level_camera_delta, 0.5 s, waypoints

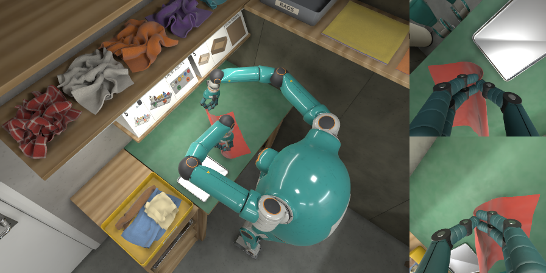R 34 1279 947, -17 98 -5, 94 18 29, 0, tips 0 -6 143, 12 5 145, -12 6 145. L 113 1301 705, 1 100 0, -99 1 -16, 0, tips 0 5 145, 12 -7 145, -12 -5 147. Base. Camera 1422, 1 86 51, 100 -1 0

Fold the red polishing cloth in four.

R506521505502501494500t500511494i500492496m500490496 L504518503t500484491i500509496m500515493 B500500500
